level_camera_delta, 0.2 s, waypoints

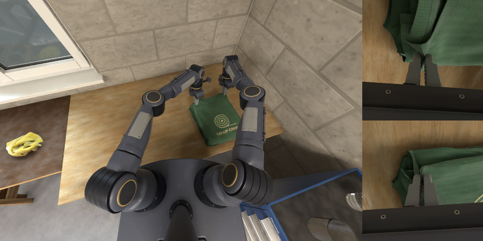R 300 717 617, 8 98 -20, 38 -21 -90, 4. L 101 716 534, 8 98 -19, 38 -20 -90, 6. Base. Head -2 61. Camera 1579, 0 88 48, 100 0 0

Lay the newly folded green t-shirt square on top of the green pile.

R500500501500500500502 L499500502500500500501 B500500500 E500500
